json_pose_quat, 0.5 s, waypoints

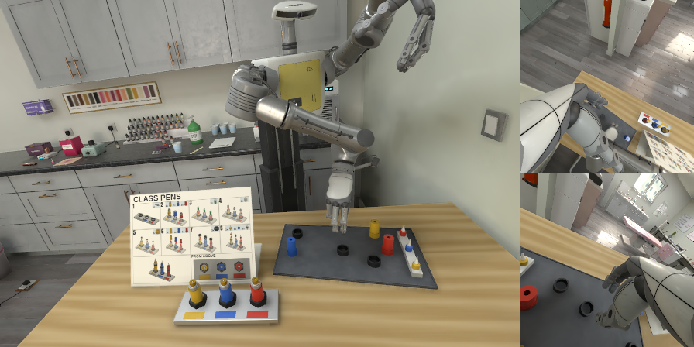R 619 -233 114, 0 0 -100, 55 -84 0, 46, tips 13 20 134, 26 81 136, 7 82 135, -11 43 71. L 694 -204 586, -43 -54 -73, -79 -17 59, 104, tips 9 10 133, 25 -112 135, 6 -113 135, -11 -113 131. Base. Camera 1109 -708 593, -83 38 -40, 46 88 -12
{"right": {"position": [0.619, -0.233, 0.114], "rotation": [0.001, 0.959, 0.284, -0.002], "gripper": 0.046, "thumb": [0.013, 0.020, 0.134], "index": [0.026, 0.081, 0.136], "middle": [0.007, 0.082, 0.135], "ring": [-0.011, 0.043, 0.071]}, "left": {"position": [0.694, -0.204, 0.586], "rotation": [0.367, 0.764, -0.529, -0.024], "gripper": 0.104, "thumb": [0.009, 0.010, 0.133], "index": [0.025, -0.112, 0.135], "middle": [0.006, -0.113, 0.135], "ring": [-0.011, -0.113, 0.131]}, "base": [0.000, 0.000, 0.000]}

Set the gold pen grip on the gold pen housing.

{"right": {"position": [0.622, -0.095, 0.086], "rotation": [0.000, 0.940, 0.341, -0.002], "thumb": [0.014, 0.019, 0.135], "index": [0.026, 0.081, 0.135]}, "left": {"position": [0.694, -0.203, 0.586]}}
